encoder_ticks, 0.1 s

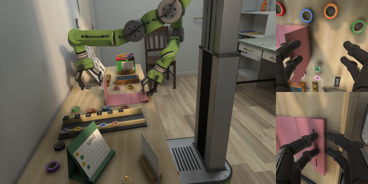R joints -66 -39 26 97 125 85 47, 293 -25 21, 53 0 -85, -85 -1 -53, 13, tips 19 -15 147, 18 15 147, -18 15 147, -18 -14 147. L joints -16 40 13 39 139 124 -27, 593 42 126, -14 1 -99, 99 0 -14, 84, tips 19 50 146, 18 -50 146, -18 -50 147, -18 49 147. Torso joints 769. Base. Camera 386 1067 503, -4 -92 -40, -100 7 -7
1299,1600,2342,3156,3465,3018,2585,13,19,-15,147,18,15,147,-18,15,147,-18,-14,147,1865,2500,2196,2494,3625,3457,1744,84,19,50,146,18,-50,146,-18,-50,147,-18,49,147,769,0,0,2048

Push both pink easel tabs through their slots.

1300,1600,2342,3155,3466,3018,2585,13,19,-14,147,18,15,147,-18,15,147,-18,-13,146,1866,2570,2088,2431,3709,3313,1824,84,19,50,146,18,-50,146,-18,-50,147,-18,49,147,769,0,0,2048
